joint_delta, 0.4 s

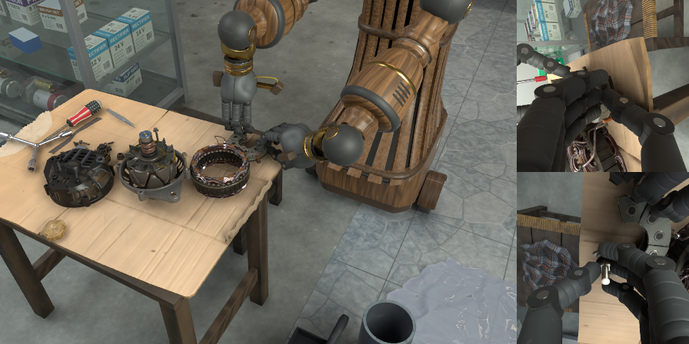R joints 8 -6 92 -6 -100 -15, 491 -198 543, 0 0 -100, 97 25 0, 8, tips 0 -11 144, 23 5 144, 0 15 147, -23 5 144. L joints 36 -14 26 45 -81 -117, 513 -111 526, -29 -79 -54, 20 50 -84, 0, tips 0 7 144, 23 -4 146, 0 -7 147, -23 -8 147. Torso joints 582. Camera 1271 288 1242, -64 -37 -68, -48 88 -2

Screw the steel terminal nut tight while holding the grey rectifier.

R502498498499499962492t500506498i500500500m500493498r500500500 L502500494500502499500t500498500i500500500m500504499r500504499
